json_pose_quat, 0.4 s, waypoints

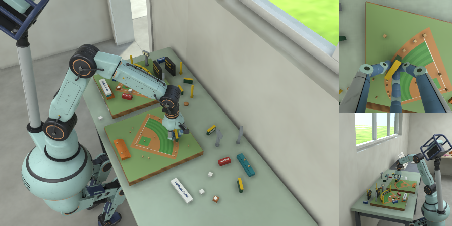R 355 -340 62, 8 -2 -100, -87 49 -8, 8, tips 0 -17 147, 6 6 144, -7 6 144. Base. Camera -184 -1012 1154, 41 54 -74, 79 -61 -1
{"arm": {"position": [0.355, -0.340, 0.062], "rotation": [0.027, -0.505, 0.862, -0.028], "gripper": 0.008, "thumb": [0.000, -0.017, 0.147], "index": [0.006, 0.006, 0.144], "middle": [-0.007, 0.006, 0.144]}, "base": [0.000, 0.000, 0.000]}

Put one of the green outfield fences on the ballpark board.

{"arm": {"position": [0.355, -0.339, 0.059], "rotation": [0.039, -0.511, 0.858, -0.045], "gripper": 0.000, "thumb": [0.000, -0.009, 0.143], "index": [0.002, 0.001, 0.141], "middle": [-0.003, 0.001, 0.141]}}
